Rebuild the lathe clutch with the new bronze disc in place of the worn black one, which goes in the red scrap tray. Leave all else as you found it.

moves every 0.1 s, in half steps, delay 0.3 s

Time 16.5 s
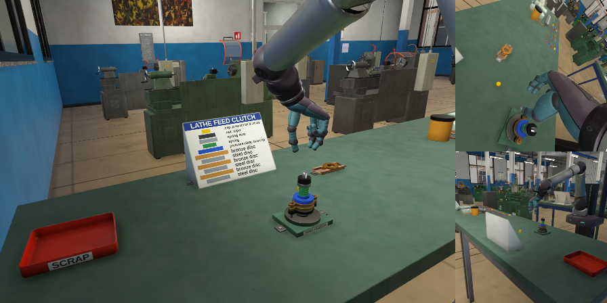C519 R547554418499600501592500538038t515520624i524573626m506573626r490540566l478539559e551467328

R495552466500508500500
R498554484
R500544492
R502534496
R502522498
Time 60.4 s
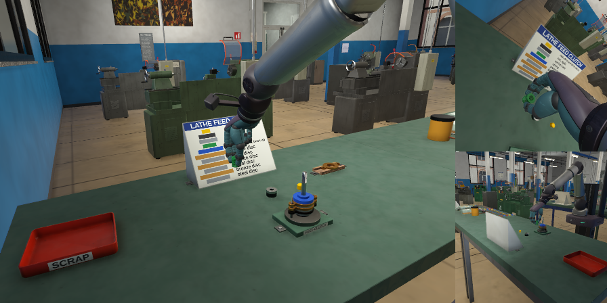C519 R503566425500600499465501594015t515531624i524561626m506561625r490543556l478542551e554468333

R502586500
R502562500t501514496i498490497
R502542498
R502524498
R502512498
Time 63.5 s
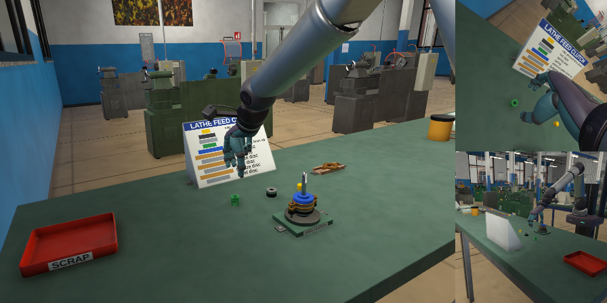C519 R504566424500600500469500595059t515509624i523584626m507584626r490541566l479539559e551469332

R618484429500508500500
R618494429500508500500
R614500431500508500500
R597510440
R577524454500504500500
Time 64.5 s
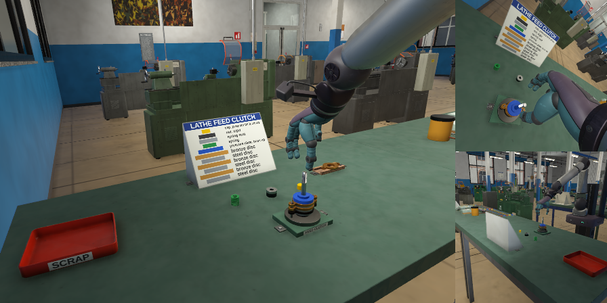C519 R542557402499600501478499598059t515509624i523584626m507584626r490541566l479539559e576456307

R502568498
R502546498
R502532498
R502518500
R502510500
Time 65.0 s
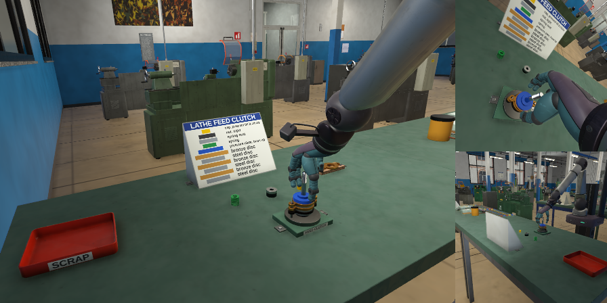C519 R543576401500600501478499598060t515509624i523584626m507584626r490541566l479539559e568459317

hold
hold
hold
Rt500506500i500496500m500495500
hold
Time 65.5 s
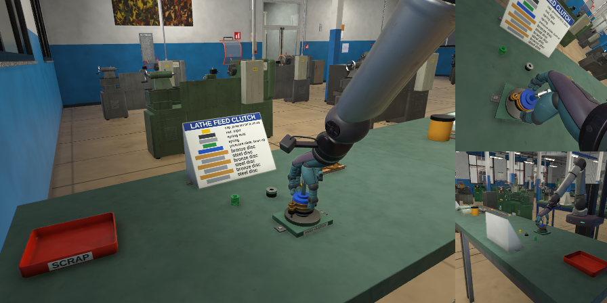C519 R543580401500600501478499598060t515509624i523584626m507584626r490541566l479539559e565460321

Rt500506500i500496500m500495500
Rt500504500i500495500m500494500
Rt500499500i500495500m500494500
Ri500494500m500499500
Rt501505500i500498500m500498499
Rt501514498i500497499m500495498r500500498l500500498
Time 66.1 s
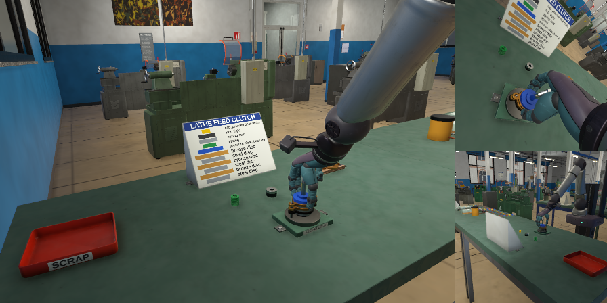C519 R543580401500600501478499598048t515515624i523579626m506578626r490541566l479539559e565460321

Rt501520497i499493499m500492498r500500497l501500497
Rt501519497i499492498m500492498
Rt501519497i499490499m500490498r500500497l501501497
Rr500500497
Rl500500498
Ri499491498r500500497l500500498
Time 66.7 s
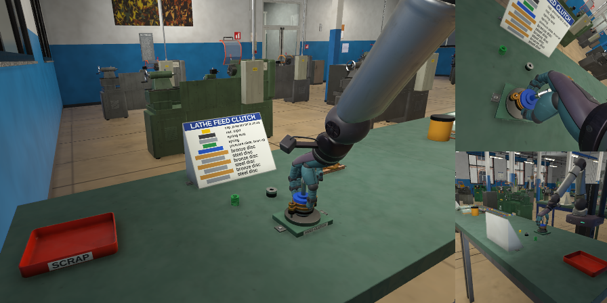C519 R543580401500600501478499598045t515516624i524576626m506576625r490540563l479539557e565460321

hold
Rr500501497l500501498
hold
hold
R502490498r499501499l500501499
R502480498
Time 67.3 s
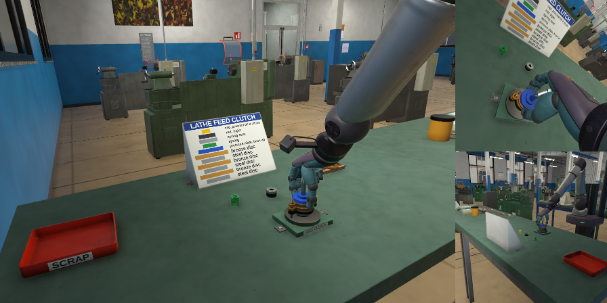C519 R543580401500600501478499598045t515516624i524576625m506576626r491541558l479541552e565460321

R502468498
R502460498
R502442500t502518496i498490498m500489497r500501499
R502428500
R502418500
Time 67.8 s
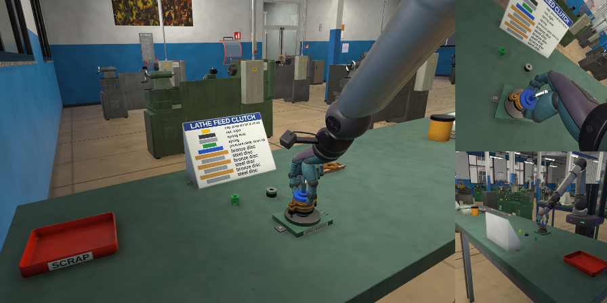C519 R543577401500600501478499598041t515519624i524575625m506575625r490542557l478542551e567459319

R502416498
R502418500
R500424504
R498440516
R491458532
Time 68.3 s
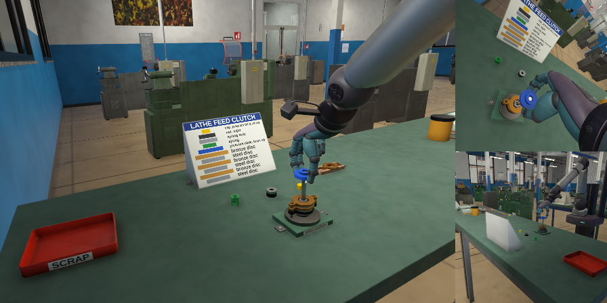C519 R543563401500600501478499598041t515518624i524574625m506574625r490543556l478542551e573457310

R485478554
R480494576
R478514588
R476530591
R478552580
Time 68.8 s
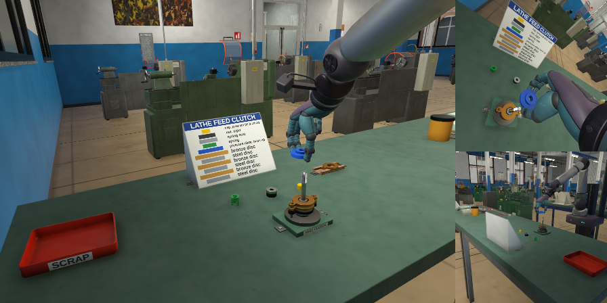C519 R541553407500600501478499598041t516518624i524574625m506574625r490543556l478542551e575456307

R485568566
R489584544
R495590528502498500500t500518496i499491499m500490497
R498582512
R500568504
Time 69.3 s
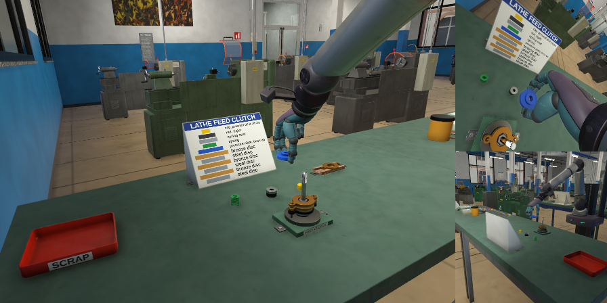C519 R536562424500600501478499598041t516518624i524574625m506574625r490543556l478542551e566461324

R502542500
R502524498
hold
hold
hold
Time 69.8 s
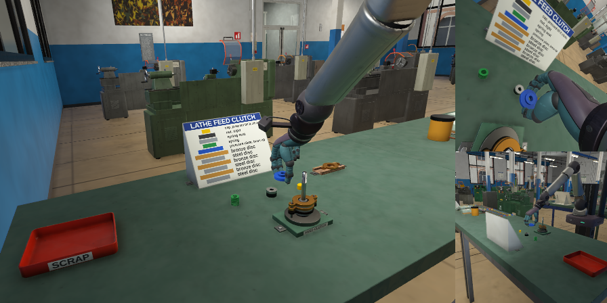C519 R536577427500600501477499597041t515518624i524574625m506574625r490543556l478542551e562467335

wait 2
R496502508
R490506518
R479514534
R473520543
R473530543
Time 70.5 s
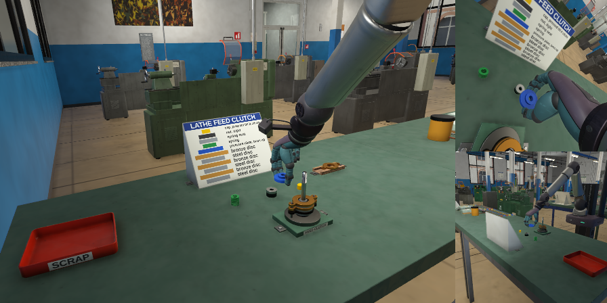C519 R535578427500600501477499597041t515518624i524574625m506574625r490543556l478542551e562467336

R479538536
R488538520
R496532510
R500524502
R502516500
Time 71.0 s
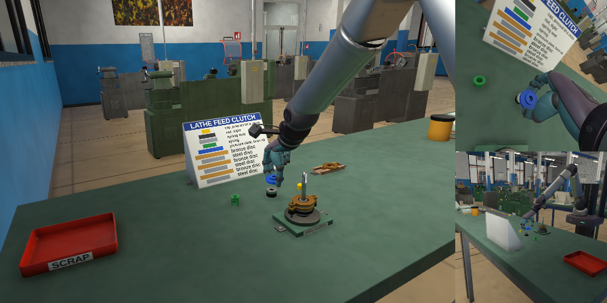C519 R530583435500600501477499597041t515518624i524574625m506574625r490543556l478542551e557473344

hold
R502504498t501514498i499493499m500493498
R500502498t500505500i500498500m500497500
Rt500499500i500501500m500501500
Rt500497500i500503500m500503500
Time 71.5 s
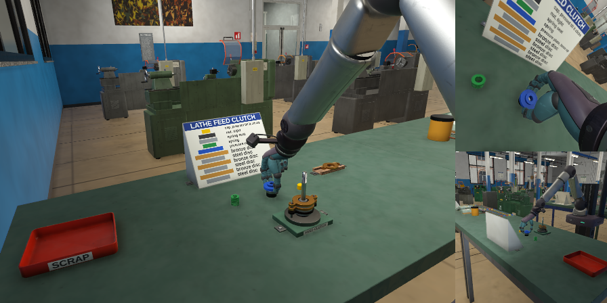C519 R530588436500600501477499597041t515518624i524574625m506574625r490543556l478542551e555476347

R502498500t500496500i500505500m500505500
Rt500492500i500509500m500509500r500500503l501498502
Rt500494500i499507500m500506500r500499504l500499503
Rt500497500r500498507l500498506
Rr500499504
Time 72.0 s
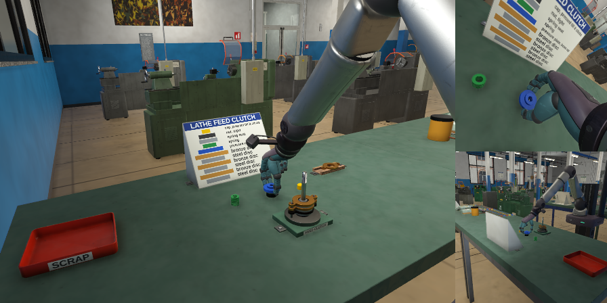C519 R529589436500600501477499597048t515515624i524577626m506578626r490543556l478542551e555476347

Rr500501503l500500503
Rr500500502l501500502
Rr500500502
hold
Rr500499501l500500501
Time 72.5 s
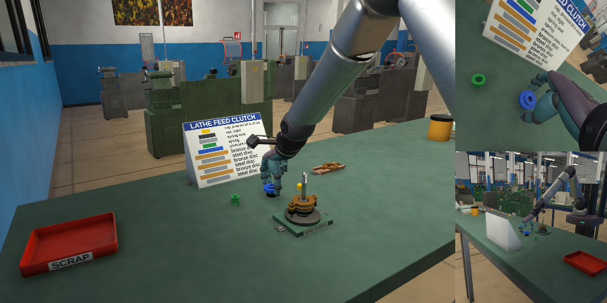C519 R530589436500600501477499597060t514509624i523584626m506584626r490542564l478540558e555476348

Rr500499501
R502494498
R502484498
R502470498
R502454498
R502448498
R502454500
R502466500
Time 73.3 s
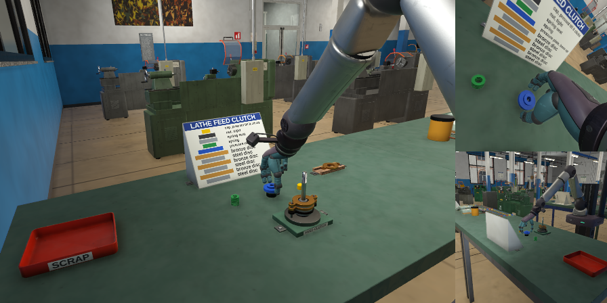C519 R530587436500600501477499597060t514509624i523584626m506584626r490540566l478539559e556475347

hold
hold
hold
hold
hold
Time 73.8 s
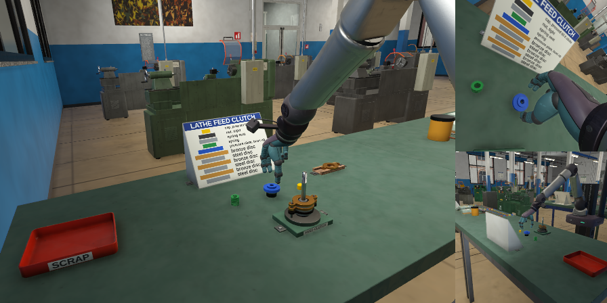C519 R530579436500600501477499597060t514509624i523584626m506584626r490540566l478539559e557472343

Rt500498500i499503500m499495498
Rt501491501i497510501m499481489
Rt500484500i494517499m499464468
Rt500482498i493516497m500468460
Rt500488498m501483465
Ri498505499m501496481
Rm501499492
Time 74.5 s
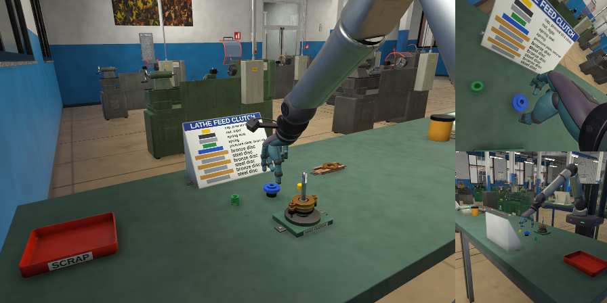C519 R530579436500600501477499597063t515500625i520596626m505560611r490540566l478539559e557472343

Rm500500497
hold
hold
R502480498500500504500t500510502i499494502
R502458498498500506500t500516501i499488502
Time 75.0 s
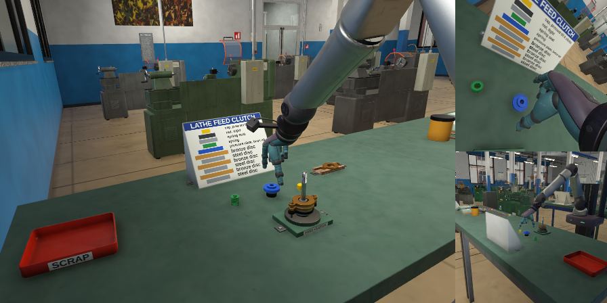C519 R530579436500600501477499597072t515488623i515606624m506543574r490540566l478539559e557472343

R506422492498500510500i500489501
R510398484498502516500t500510500i500489500
R519390462498502520500t500505500i500490500
R529400437495502524500i500499500
R540426409495500526500t500508500i500496501m500500499l500500499
R549452387493500526500t500504500i500496500m501500500l501500500
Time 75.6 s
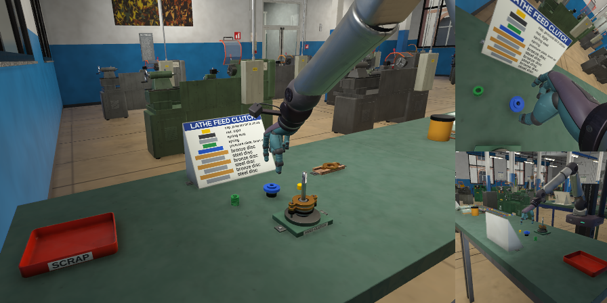C519 R530569435495600500478498597048t515504624i515592625m506544574r490540566l478539559e563468339

R551476375495500526500t500502500i500498500m500500501
R551492375495500524500i500499499m500500501
R542510395496500520500t500502500i500499500m499500500
R534530421496500514500t501510499i501491499m500500497r500500498l500500498
R519558450498500510500t500503500i500496500m500500499r500500501l499500500
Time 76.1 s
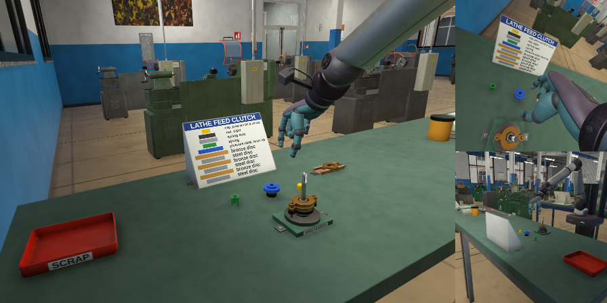C519 R537554417477597497479498598037t515511625i515584626m506544574r490540566l479539559e579458320

R511582474t500496500i500501500m500500501r500500501l500500501e515508542
R506588490498500502500
R504582496
R504572498i500501500
R502564498e531522563
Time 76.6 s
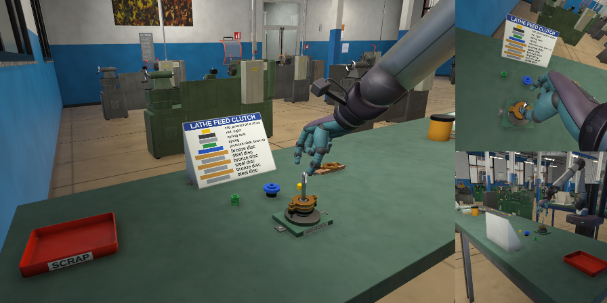C519 R543561402467594496479497598032t515515624i515580625m506543574r490540566l478539559e585457313

R502558498
R502552498
R502540498
R502528498
R502514500
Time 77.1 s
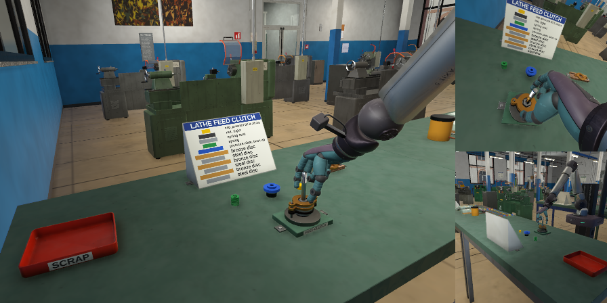C519 R543577401467594495479498598037t515511624i515583625m506544575r490540566l479539560e590461327

hold
hold
R500500498
hold
Rt500505500i500495500
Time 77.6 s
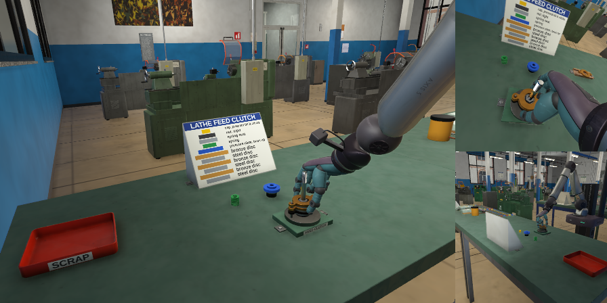C519 R543583401467594495479498598037t515511624i515583625m506544575r490540566l479539560e587463332

hold
Rt500505500i500495500
Rt500504500i500495500
Rt500502500i500497500
Rt500508499i501491499m500500498r500500498l500500498
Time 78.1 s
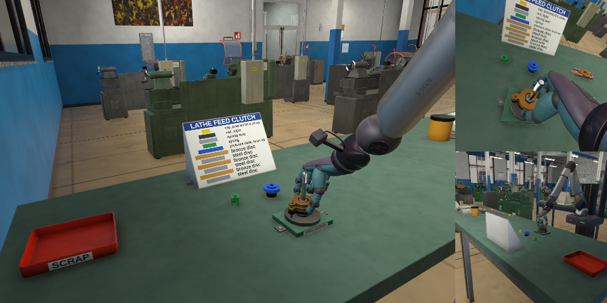C519 R543583401468594495479498598032t515514624i515579626m506544575r490540566l479539560e587463332

Rt501515497i502484497m500500497r500500497
Rt501517497i502482497m500500497r500500497l501500497
Rt501519497i502481496m500500497r500500497
Rm500500497r500500497l501501498
Rm500500497r500500497l500500498
Rm501500497r500500497l500500498
hold
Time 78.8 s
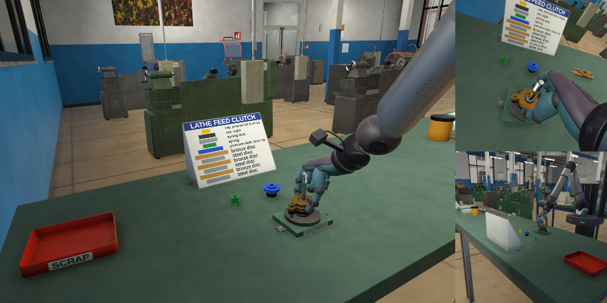C519 R543583401468594495479498598028t515517624i515576625m506544570r490540562l479539556e587462332

Rm500500497r500501497l500501498
hold
Rm500500497l500501498
hold
R502492498m500501498r499501499l500501499
R502484498
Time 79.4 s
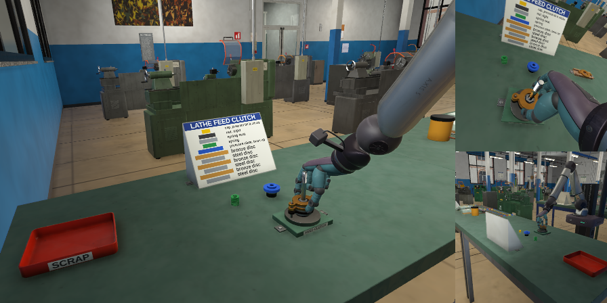C519 R543583401468594495479498598028t515517624i515576625m506544565r490541557l479541553e587462332

R500476498
R502472500r500502499
R502464500e535492475
R502456500e531490469
R502444500e499484452
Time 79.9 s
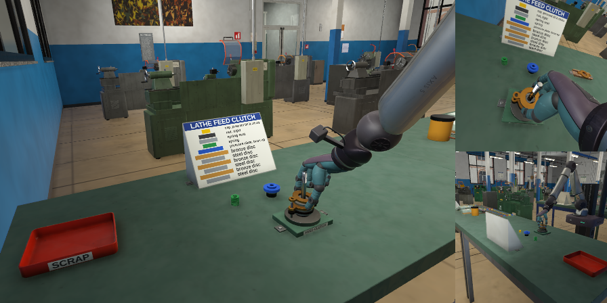C519 R543580401468594495479498598026t515518624i516574625m506545563r490542556l478542551e588462330

R502434498e467478437
R502426496e452476425
R502420496
R502420498
R504422502t502517497i501484497
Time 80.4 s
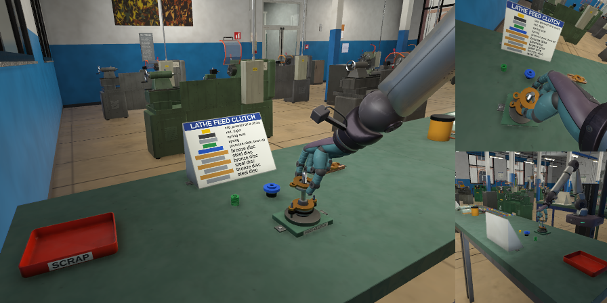C519 R543570402467594495479498598026t515518624i516574625m506545563r490543556l478542551e590459322

R504436512
R503450526
R505470548
R506486570500502500500
R508502590
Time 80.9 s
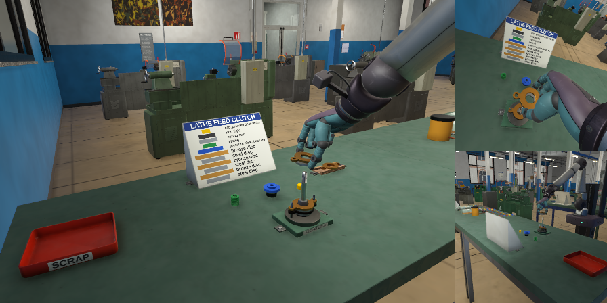C519 R543555403468594495479498598026t515518624i515574625m506545563r490543556l478542551e584456309

R508512600
R508528596500502500500
R506544586
R504564568
R505578550502502500500
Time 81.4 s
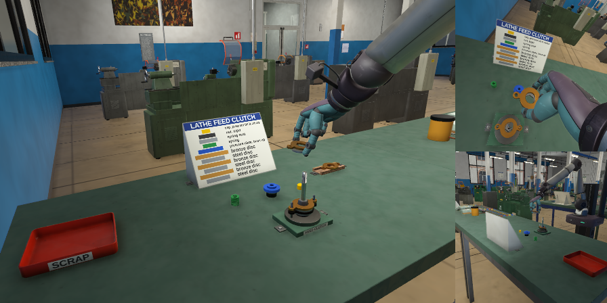C519 R544554419468594495480498598026t515518624i515574625m506545563r490543556l478542551e584458320

R503576530
R504566516
R502544506
R502526500
hold
